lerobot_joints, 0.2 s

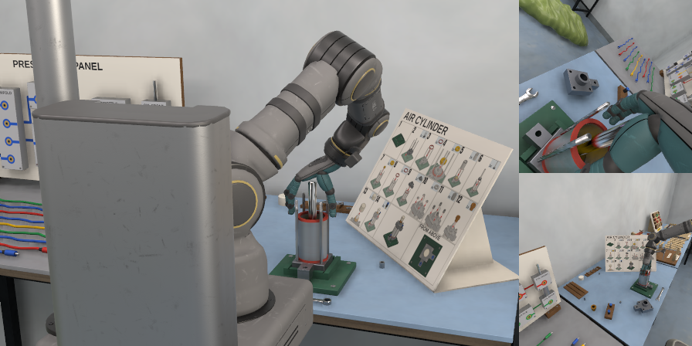R joints 40 50 41 83 7 63 -104, 507 4 935, 0 0 -100, -2 100 0, 70, tips 12 -2 104, 17 80 106, 4 81 106. Torso joints 582. Base. Camera -842 -407 1414, 90 34 -27, 35 -94 -2
{"j1.pos": 40.4, "j2.pos": 49.6, "j3.pos": 40.9, "j4.pos": 83.4, "j5.pos": 7.0, "j6.pos": 62.7, "j7.pos": -103.8, "grip.pos": 87, "thumb_x.pos": 12.5, "thumb_y.pos": -2.4, "thumb_z.pos": 104.5, "index_x.pos": 17.1, "index_y.pos": 80.0, "index_z.pos": 105.8, "middle_x.pos": 3.7, "middle_y.pos": 81.1, "middle_z.pos": 105.7, "t1.pos": 582.2, "forward.pos": 0.0, "left.pos": 0.0, "turn_left.pos": 0.0}

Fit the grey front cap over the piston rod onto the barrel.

{"j1.pos": 40.9, "j2.pos": 47.5, "j3.pos": 41.7, "j4.pos": 83.2, "j5.pos": 7.6, "j6.pos": 64.5, "j7.pos": -103.0, "grip.pos": 97, "thumb_x.pos": 12.5, "thumb_y.pos": -6.4, "thumb_z.pos": 104.5, "index_x.pos": 18.1, "index_y.pos": 85.0, "index_z.pos": 105.8, "middle_x.pos": 3.7, "middle_y.pos": 85.1, "middle_z.pos": 105.7, "t1.pos": 582.3, "forward.pos": -0.1, "left.pos": 0.0, "turn_left.pos": 0.0}
